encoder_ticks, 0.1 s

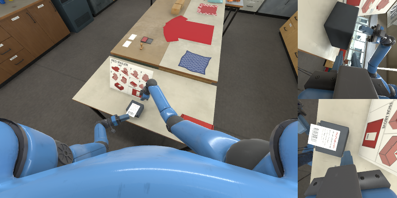R joints -23 26 64 18 -83 -68, 555 56 920, 1 34 -94, 100 -1 0, 0. L joints 33 5 48 79 -97 -34, 413 174 877, 37 -93 -8, 9 -4 99, 28. Torso joints 810. Base. Head 0 60. Camera 97 0 1719, 50 0 -87, 0 -100 0
1791,2348,2777,2254,1109,1277,0,2428,2108,2589,2951,948,1657,28,810,0,0,2048,2047,2732

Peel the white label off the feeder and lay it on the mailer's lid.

1791,2349,2775,2254,1110,1277,0,2393,2115,2577,2972,979,1658,28,810,0,0,2048,2047,2732
